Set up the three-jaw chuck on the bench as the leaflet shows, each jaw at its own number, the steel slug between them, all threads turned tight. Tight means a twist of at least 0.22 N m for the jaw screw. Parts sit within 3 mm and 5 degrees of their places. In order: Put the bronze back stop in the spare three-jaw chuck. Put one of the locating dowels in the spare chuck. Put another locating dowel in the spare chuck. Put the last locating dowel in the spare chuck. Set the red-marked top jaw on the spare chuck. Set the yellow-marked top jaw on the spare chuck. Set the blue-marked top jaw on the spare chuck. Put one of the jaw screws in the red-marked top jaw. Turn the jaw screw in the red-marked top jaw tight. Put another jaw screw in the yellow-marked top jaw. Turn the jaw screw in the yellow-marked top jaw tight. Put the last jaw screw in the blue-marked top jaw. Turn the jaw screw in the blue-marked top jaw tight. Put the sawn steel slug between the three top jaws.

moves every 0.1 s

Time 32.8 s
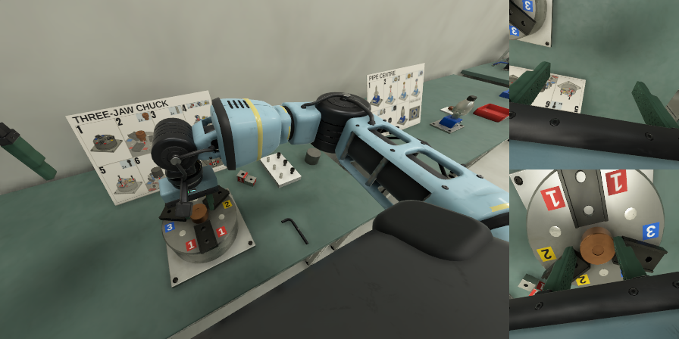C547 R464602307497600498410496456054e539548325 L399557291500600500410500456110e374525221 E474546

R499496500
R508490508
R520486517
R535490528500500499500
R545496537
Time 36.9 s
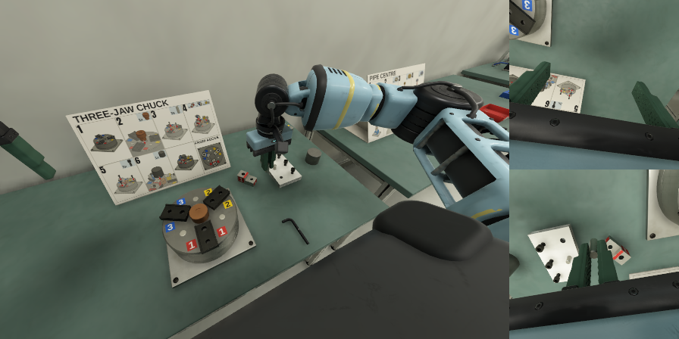C547 R507595338501600501410502455010e584544325 L399556291500600500410500456110e374525221 E474546

R457490455499500501500
R457493454
R457495455e458495505
R457497455500499501500e453493502
R457499455e451495499
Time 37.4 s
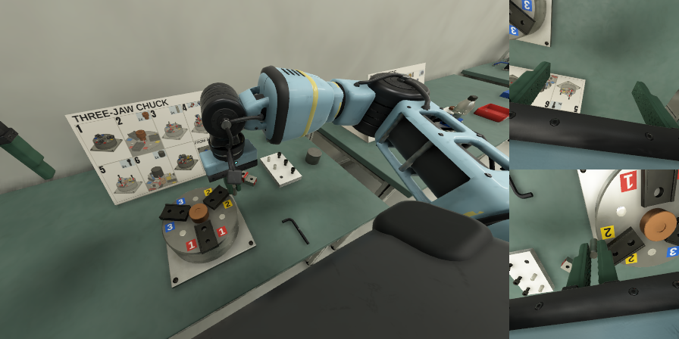C547 R484591313501600501411501455010e562541328 L399556290500600500410500456110e374525221 E474546

R457501455e449497496
R459504457
R469511468
R480517479
R491513490
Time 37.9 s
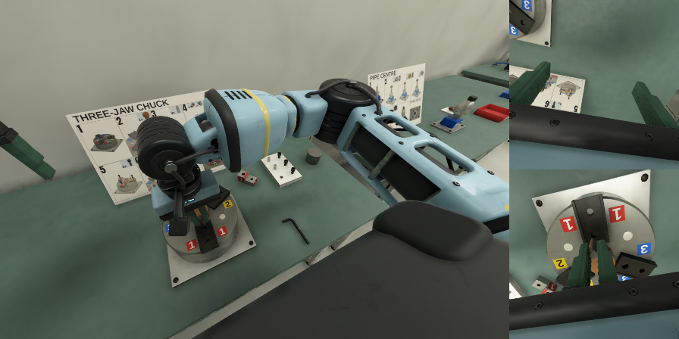C547 R468597296501600501411501455010e539542325 L399556290500600500410500456110e374525221 E474546

hold
hold
R501500500
R501501500
R502506500
R502510500500500501500
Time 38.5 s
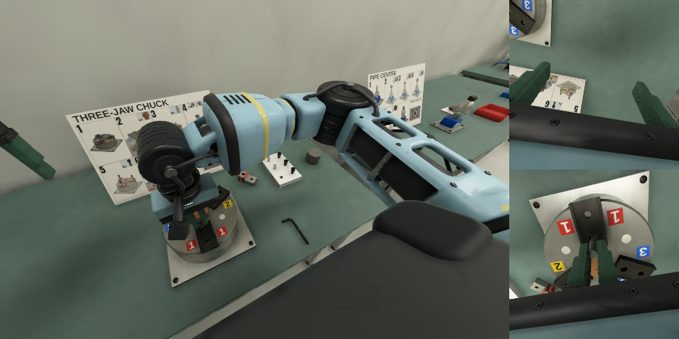C547 R468598296500600501411500455010e539544325 L399556290500600500410500456110e374525221 E474546

R502511500
R501510500
R500509500
R501510499
hold
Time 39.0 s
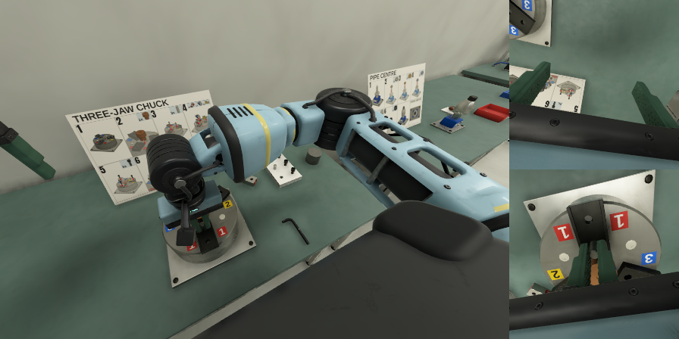C547 R468603296499600501411500455010e540547325 L399556290500600500410500456110e374525221 E474546

R501502499
hold
hold
R501501499500500500510
hold
hold
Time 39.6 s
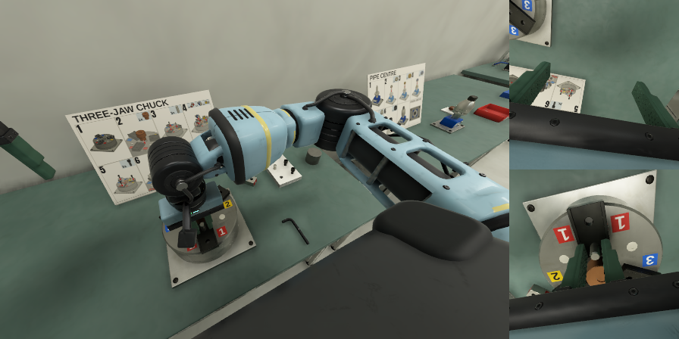C547 R468604296499600501411499455020e540547325 L399556290500600500410500456110e374525221 E474546

hold
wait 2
R500488500
R501476502
R508474513
R518480526500500499500
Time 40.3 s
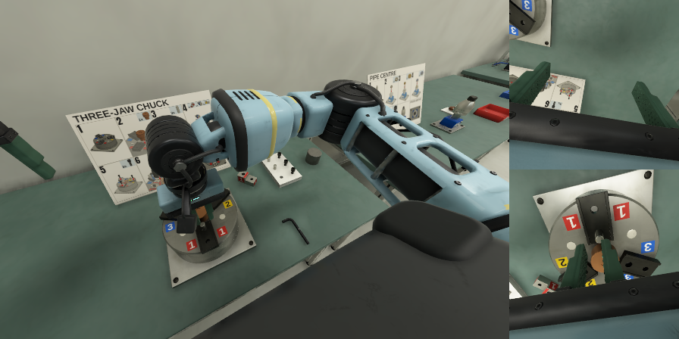C547 R471595300499600501411500455020e542543326 L399556290500600500410500456110e374525221 E474546

R528488539
R533495547
R536500550e544498503
R536501550500500500508
R535502550
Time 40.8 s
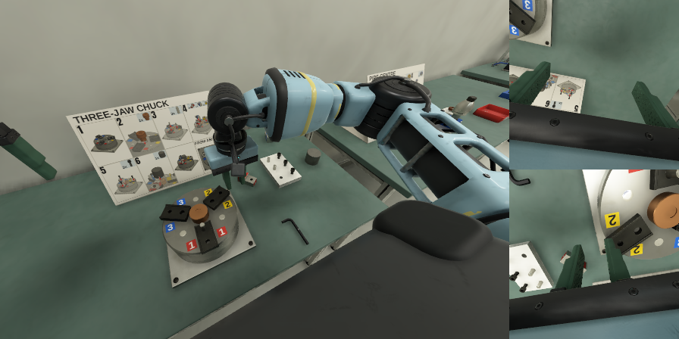C547 R489594325499600500411499455028e564542328 L399557291500600500410500456110e374525221 E474546

R536505550500500499500
R536506550
R536508550
R535511549500500499500
R534514548
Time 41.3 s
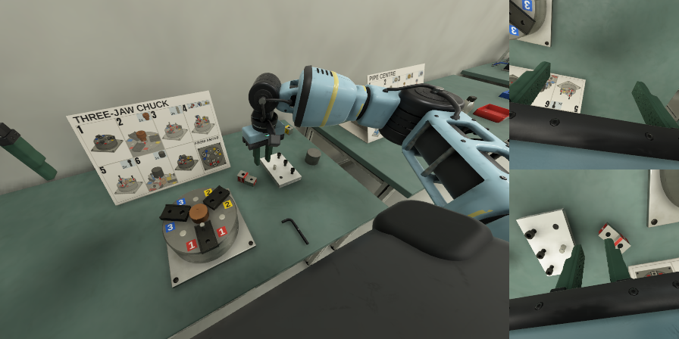C547 R508598351500600499411500454028e579546326 L399557291500600500410500456110e374525221 E474546

R533521546
R530528541
R522532529
R512531517501500499500
R505520507
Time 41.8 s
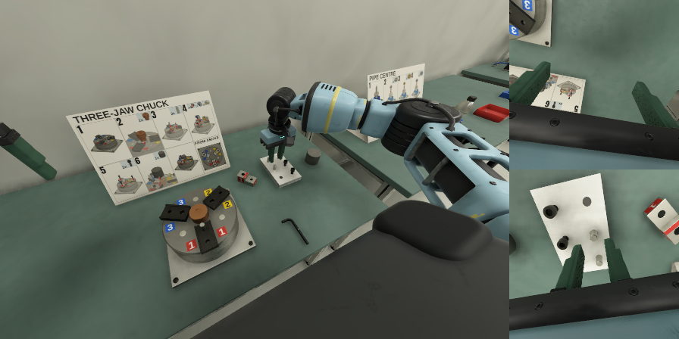C547 R519613367501600499411500455028e583552325 L399557291500600500410500456110e374525221 E474546

hold
hold
hold
R499513500e500502500
R499525500500500501500e499507500
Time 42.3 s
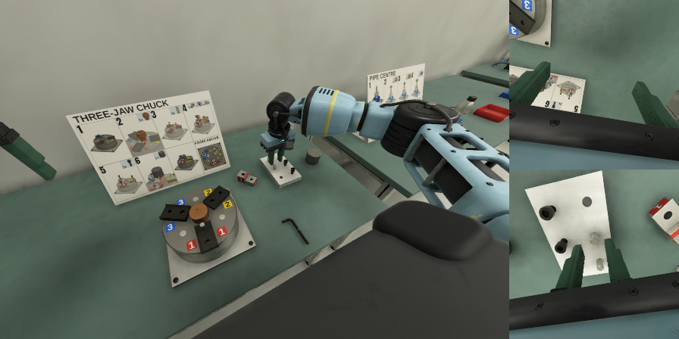C547 R519617367501600500411501455028e583552325 L399557290500600500410500456110e374525221 E474546

R499526499
R500518500
R500511499
hold
hold
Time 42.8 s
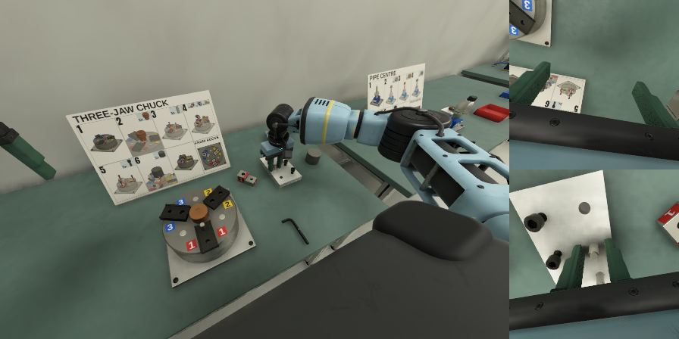C547 R519624367500600500411500455028e582556325 L399557291500600500410500456110e374525221 E474546

R500499500500500500472
hold
hold
hold
hold
hold
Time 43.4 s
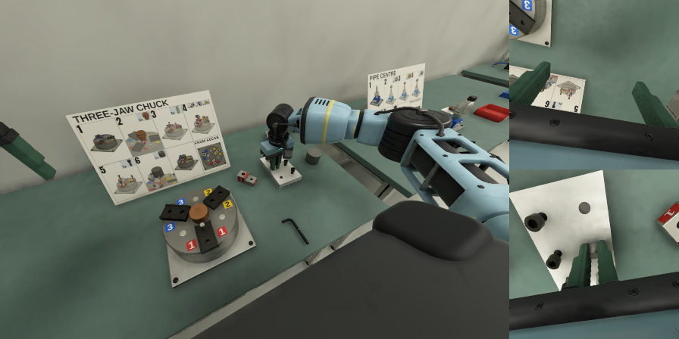C547 R519623367500600500411500455010e582556325 L399557291500600500410500456110e374525221 E474546

R500486501
R499470500
R497457498
R494451493
R483451483
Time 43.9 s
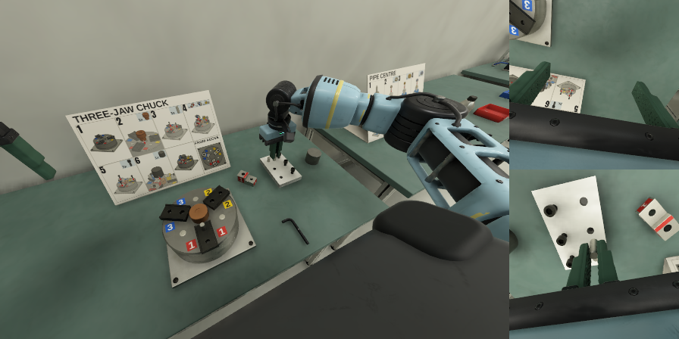C547 R517604365500600500411500455010e583549325 L399557291500600500410500456110e374525221 E474546

R471456471
R462467462e481482504
R457477457
R455485455
R454490454
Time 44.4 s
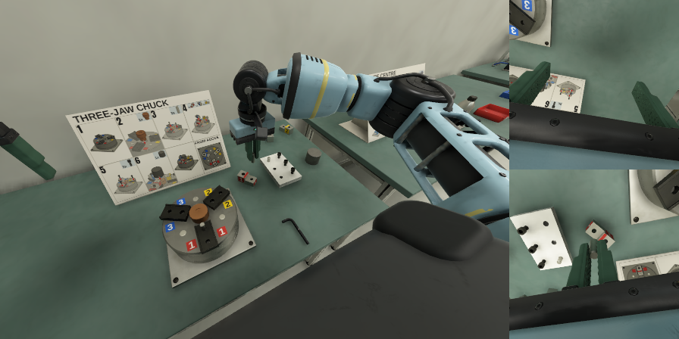C547 R498590346500600500411501454010e572542327 L399557291500600500410500456110e374525221 E474546

R454494454
R453497453
R454500453e456495498
R457506456500499501500
R469517468
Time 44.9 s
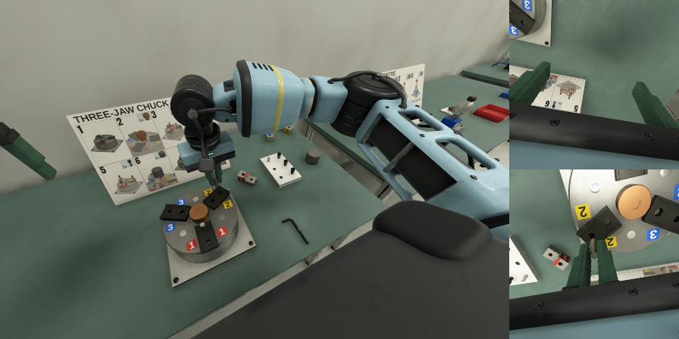C547 R472591320500600501411501454010e550540327 L399557291500600500410500456110e374525221 E474546

R484527482
R494520494
hold
R500501500
hold
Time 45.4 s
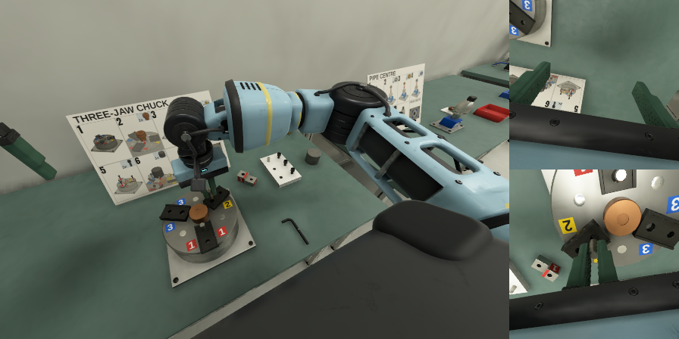C547 R470598317500600500411500454010e546544327 L399557291500600500410500456110e374525221 E474546

R500500500
hold
R500502500
R500507500
R500510499499500501500
R500510500
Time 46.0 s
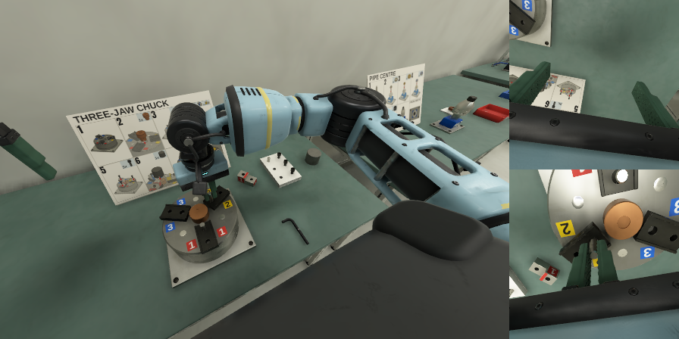C547 R470601317499600500411499454010e546546327 L399557291500600500410500456110e374525221 E474546

R500509500
R500509500
R500507500
hold
hold
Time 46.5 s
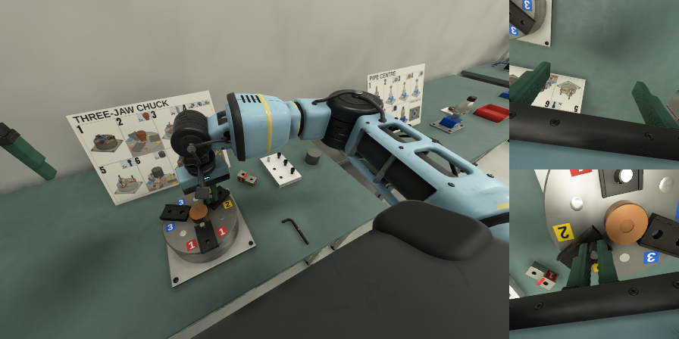C547 R469604317499600500411499454010e546548327 L399557291500600500410500456110e374525221 E474546

R500501500501500500510
hold
R500500500500500500500
hold
hold
hold
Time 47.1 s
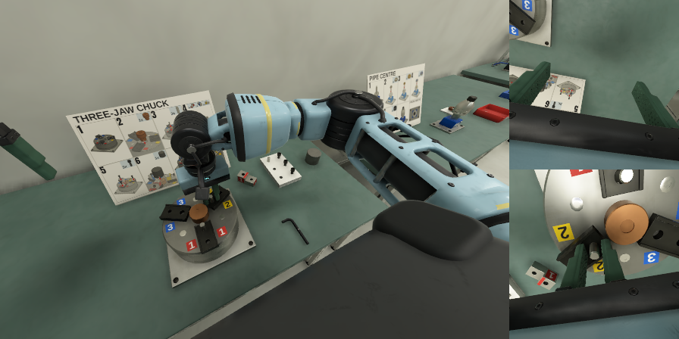C547 R470604317499600500411499454020e546548327 L399557291500600500410500456110e374525221 E474546

R500487500
R501476502
R509474513
R520481527
R529489540
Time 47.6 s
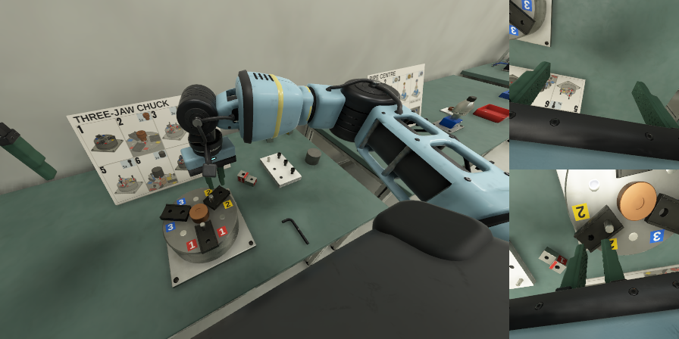C547 R475594325499600500411499454020e551543327 L399557291500600500410500456110e374525221 E474546

R534497547
R536501551500500499500
R537502551500500499508
R537504550e526498499
R537507550e521500499
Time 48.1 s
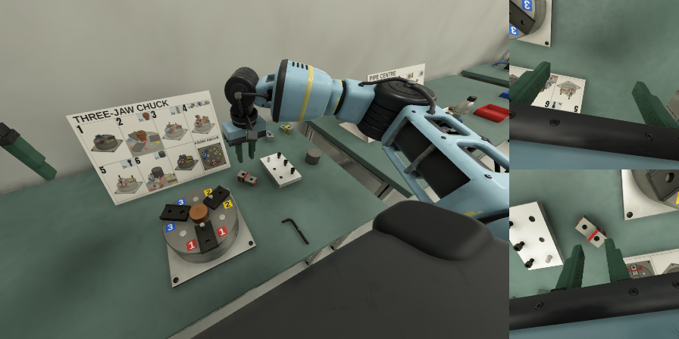C547 R495595351499600499411499454028e567543328 L399557291500600500410500456110e374525221 E474546

R536510550501500499500
R535515549
R534522547
R531529542
R521533529
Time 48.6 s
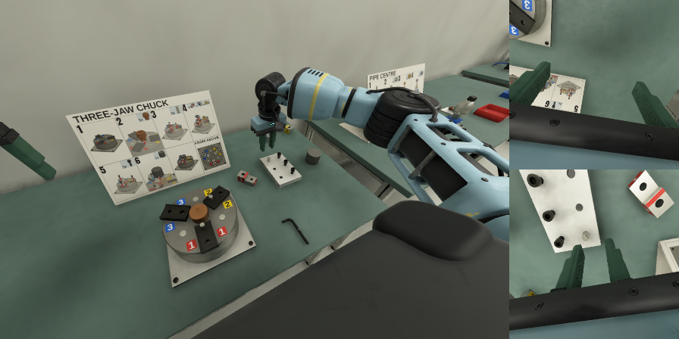C547 R512606375500600499411499454028e572548327 L399557291500600500410500456110e374525221 E474546

R512533516
R504522506
hold
R499500500
hold
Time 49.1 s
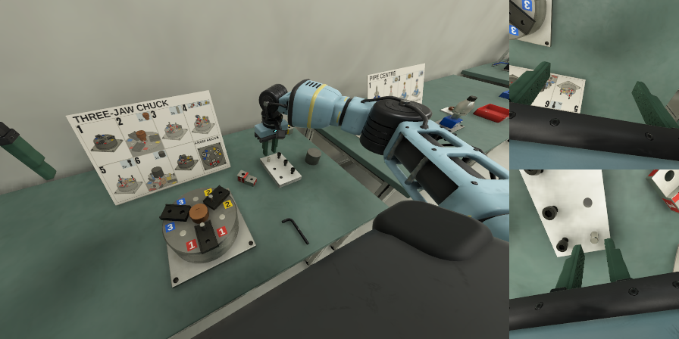C547 R514613378500600500411500454028e572552327 L399557291500600500410500456110e374525221 E474546

R500502500
R499512501
R499523501
R499525501
R500520501
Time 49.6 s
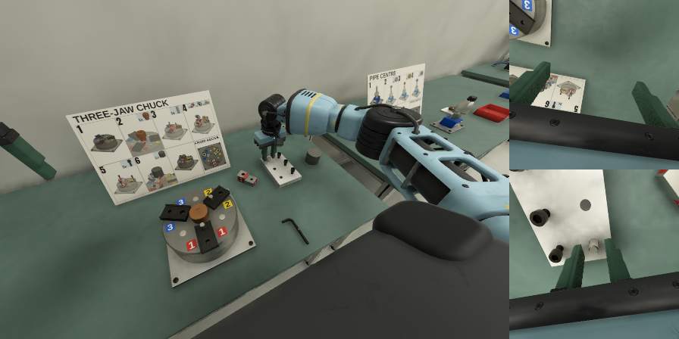C547 R514621378500600500411500454028e570556327 L399557291500600500410500456110e374525221 E474546

R500510500
hold
hold
R500500500500500500472
hold
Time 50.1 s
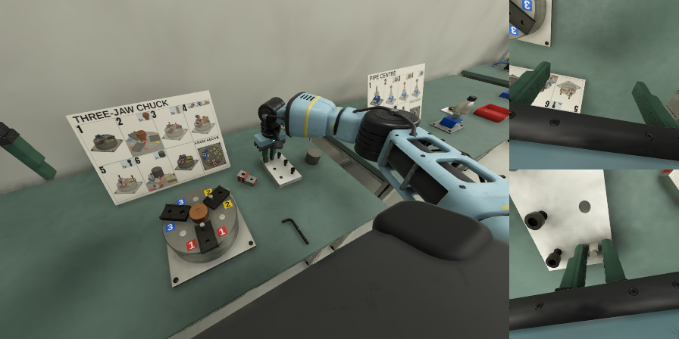C547 R514623379500600500411500454014e570557327 L399557291500600500410500456110e374525221 E474546

hold
hold
hold
hold
R500486500
R500472500
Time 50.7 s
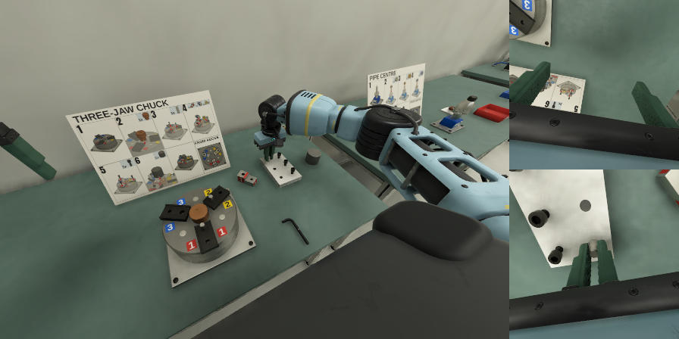C547 R514619378500600500411500454010e570556327 L399557291500600500410500456110e374525221 E474546

R498459498
R494455493
R484454482
R473460470e495478501
R464468461
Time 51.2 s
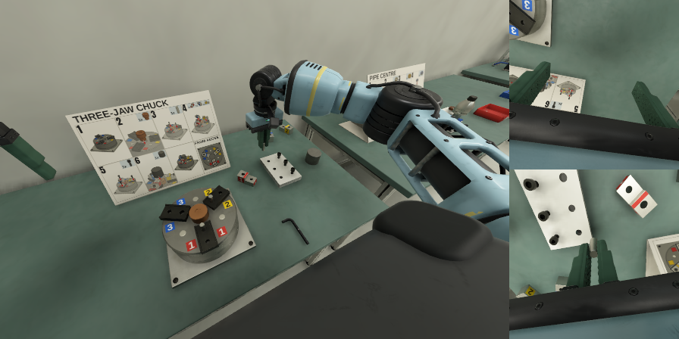C547 R507599371500600500411500454010e571546328 L399557291500600500410500456110e374525221 E474546

R461477457
R460484455
R459488454
R458492453
R458494453
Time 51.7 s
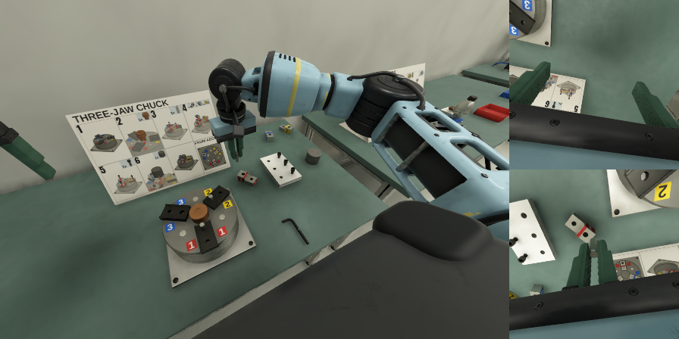C547 R484590344501600500411501454010e560541328 L399556291500600500410500456110e374525221 E474546

R457496453
R458497453e464493495
R458498453
R458499453
R458504453
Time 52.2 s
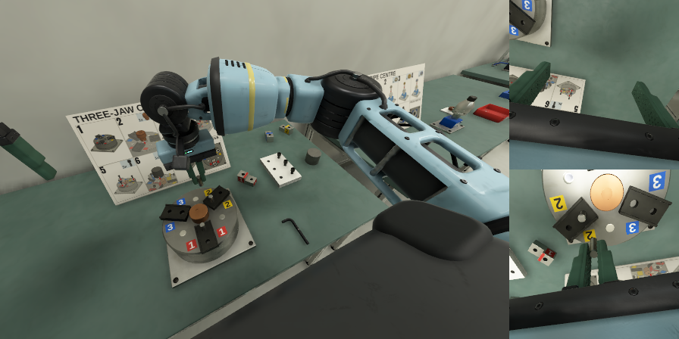C547 R463589322501600500411501454010e539539325 L399557291500600500410500456110e374525221 E474546

R461508456
R473518469
R485525483500500501500
R494519494
hold
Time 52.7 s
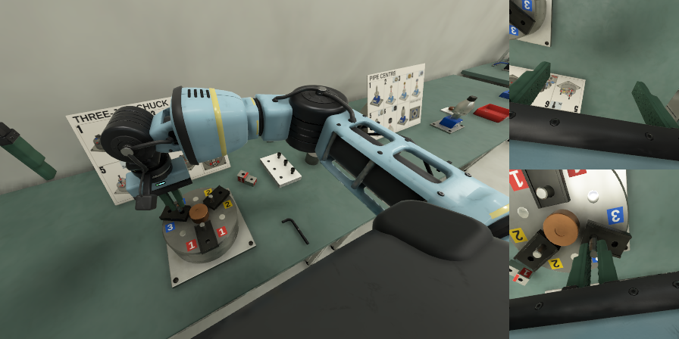C547 R451597308500600500411500454010e526544320 L399557291500600500410500456110e374525221 E474546

hold
hold
R501505500
R502509501499500501500
R501511501
R500509501500500501500
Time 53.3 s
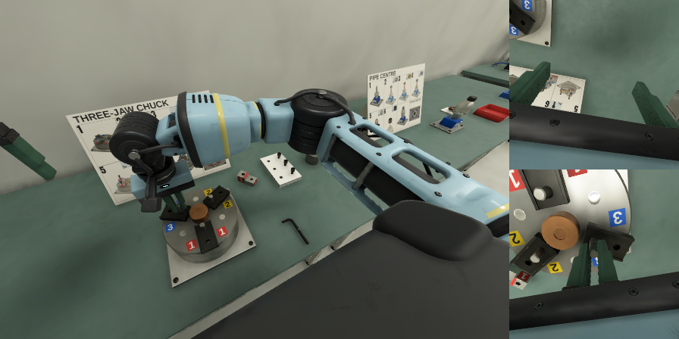C547 R451601308499600499411499454010e527546321 L399557291500600500410500456110e374525221 E474546

R500509500
R501508499
R501505499
hold
hold
R501501500500500499510
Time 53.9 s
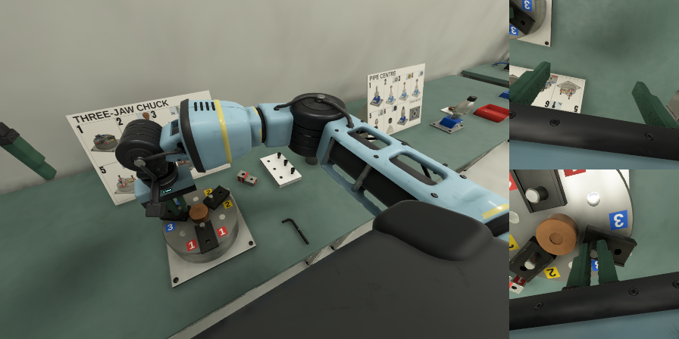C547 R451603308498600500411499454010e527547321 L399557291500600500410500456110e374525221 E474546

hold
R500501500
hold
hold
hold
R500487500
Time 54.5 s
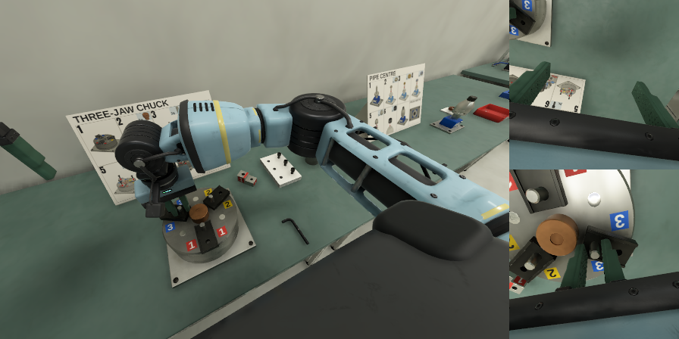C547 R451604308499600500411499454020e527547321 L399557291500600500410500456110e374525221 E474546

R501475502500503500500
R509471511500517501500
R519477523500534500500
R527486534499545500500
R531495540500549500500e532493510
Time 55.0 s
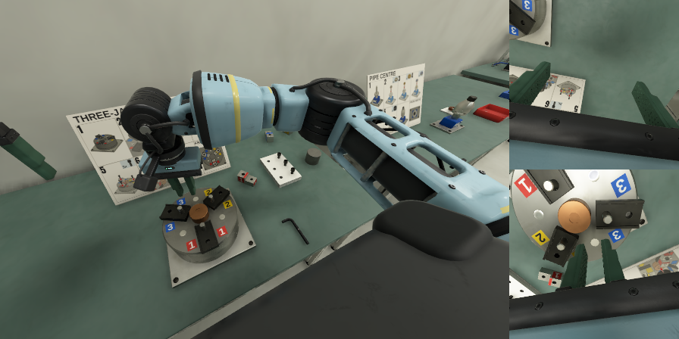C547 R458592317499600500400499495020e535541324 L399557291500600500410500456110e374525221 E474546

R534501542500550500500
R534503541500550500530
R534506541500551500500
R534509541500551500500
R533514541500551501500
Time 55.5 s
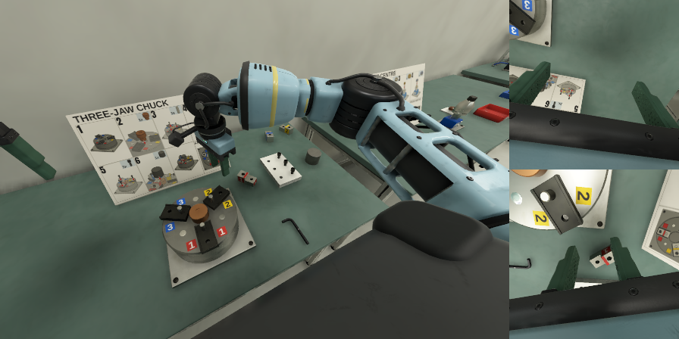C547 R476594339500600500438500578050e552542327 L399557291500600500410500456110e374525221 E474546

R531519539500551501500
R529527535500551500500e520510501
R525533530500549500500e514512501
R517537520500544500500
R509535511500537500500
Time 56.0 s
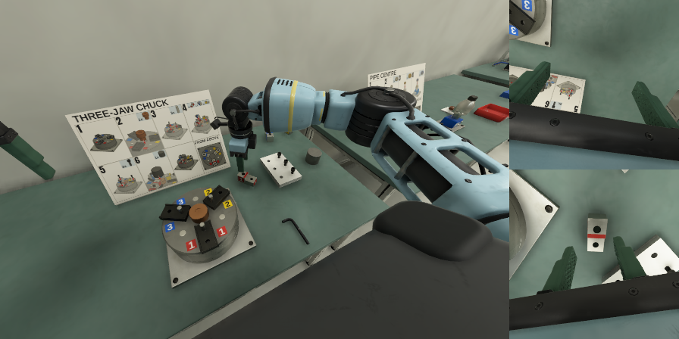C547 R490609355500600499524500597050e561548328 L399556290500600500410500456110e374525221 E474546

R503521504501522501500
R501507501501508500500
R500500500
hold
R499503500
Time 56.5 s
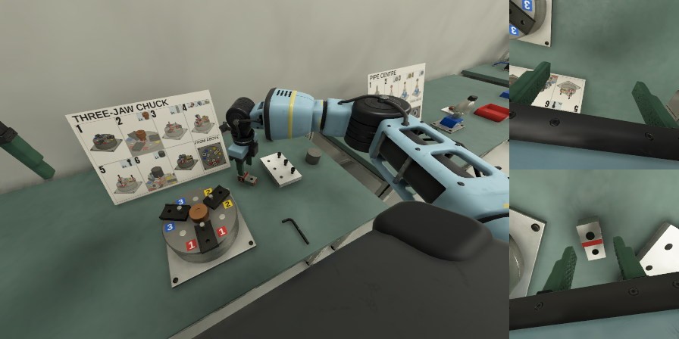C547 R491614357500600500543500590050e561551328 L399556290500600500410500456110e374525221 E474546

R499514498
R499526496
R500529496
R500523499
R500512500500501501500
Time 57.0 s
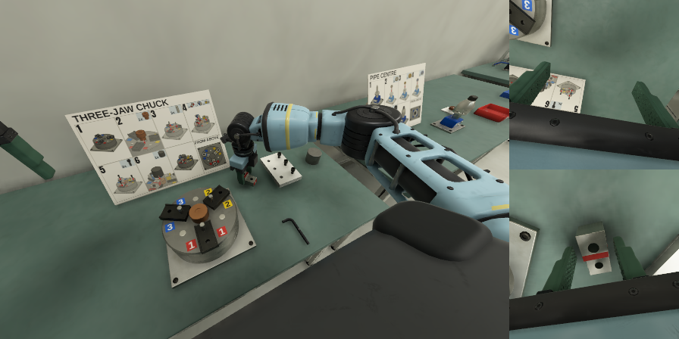C547 R491625355501600500543500590050e560556327 L399556290500600500410500456110e374525221 E474546

hold
R500500500
hold
R500500500500500500460
R500500500500500500460
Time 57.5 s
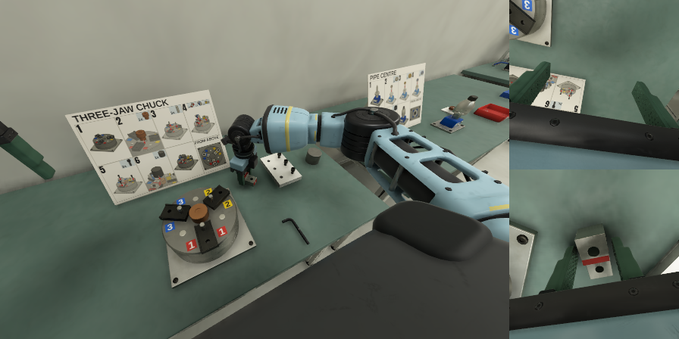C547 R491627355500600500544500590039e561557327 L399556290500600500410500456110e374525221 E474546

R500500500500500500460
R500500500500500500468
hold
R500500500
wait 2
R499482499500502500500
R498463497500506500500
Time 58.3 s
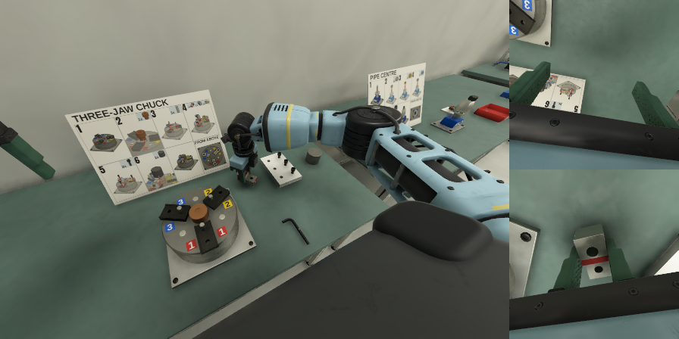C547 R491622355500600500546500589032e561556327 L399556290500600500410500456110e374525221 E474546

R495445490500511500500
R493439479500514500500e502468501
R488441468500515500500
R484450457500515500500
R481463447499515500500
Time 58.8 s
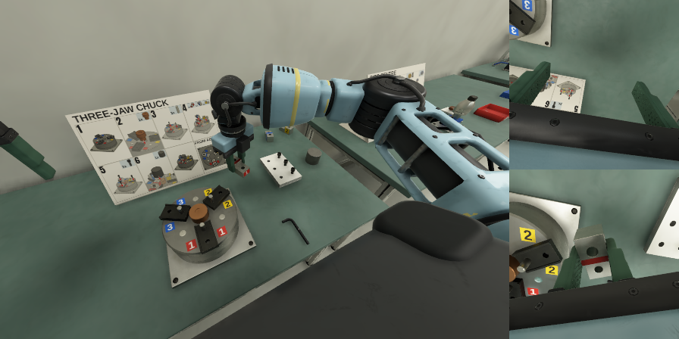C547 R485594339500600501567500574032e561542328 L399556290500600500410500456110e374525221 E474546

R478471441499515500500
R477481436499515500500
R477487435500515500500e472487496
R477494434500515500500e470488495
R478500437499514500500e465492493
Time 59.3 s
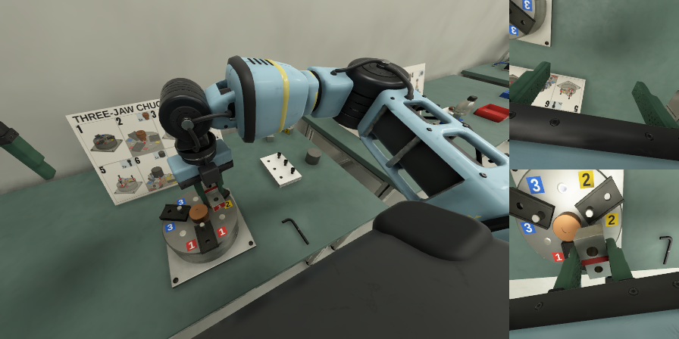C547 R473588306500600501585499553032e549535326 L399557291500600500410500456110e374525221 E474546

R484511451499512500500
R489519468499509501500
R495516484
R499505495500501500500
hold
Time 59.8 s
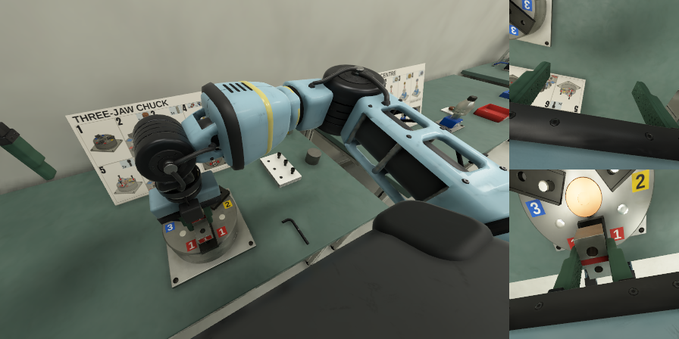C547 R469594294500600500590500544032e539537324 L399557291500600500410500456110e374525221 E474546

R500498500
R500499500
R500504500
R500509499500500499500
R500510499
R499509500
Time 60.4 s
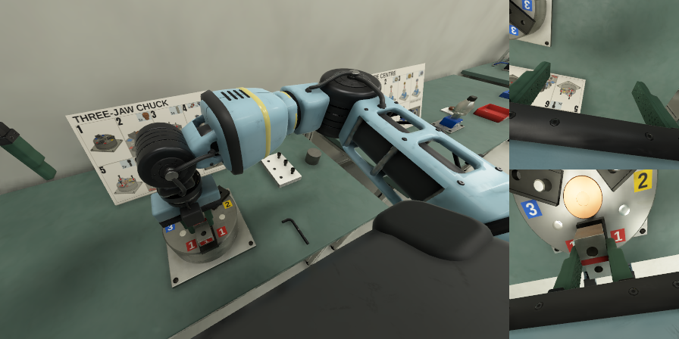C547 R469597294501600500590499544032e539539324 L399557291500600500410500456110e374525221 E474546

R500509500
R500509499
R500508499
R500507500
R500504500
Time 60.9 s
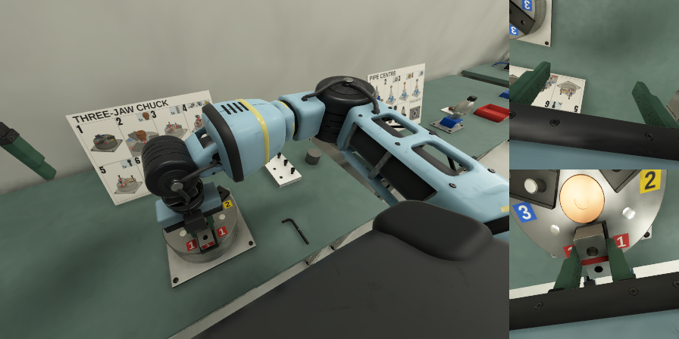C547 R469602294501600500590499544032e538541325 L399557291500600500410500456110e374525221 E474546

hold
hold
R501500500501499499500
R501498501501499498500
R501500501
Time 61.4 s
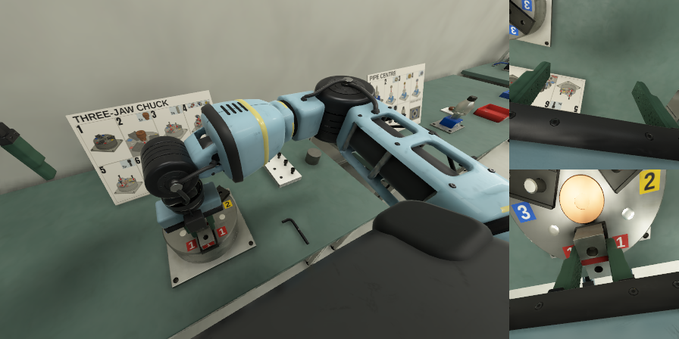C547 R469602294502600501590497544032e538541324 L399557291500600500410500456110e374525221 E474546

R500502500
R500503499
hold
hold
R500500499500501501500
R500498499499501502500
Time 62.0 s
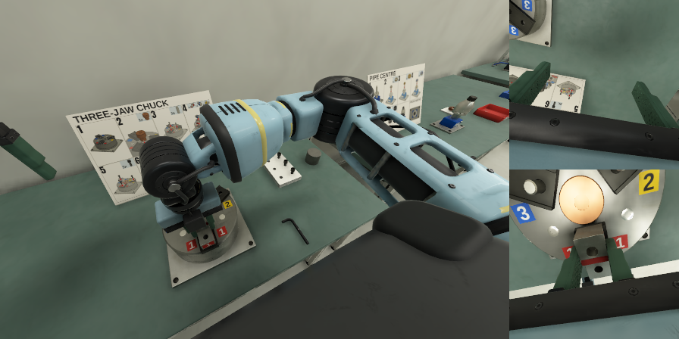C547 R469602294503600501590497544032e537541324 L399557291500600500410500456110e374525221 E474546

R500500499
R500502500
R500502500
R500501500
hold
hold
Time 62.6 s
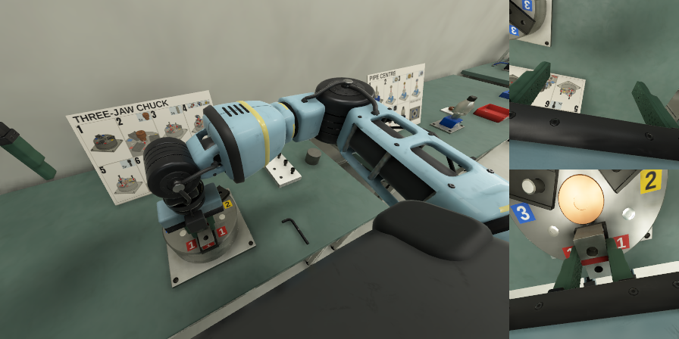C547 R469603294501600500590499544032e538542325 L399557291500600500410500456110e374525221 E474546

R500502500500500500510
hold
hold
hold
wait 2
R500486500
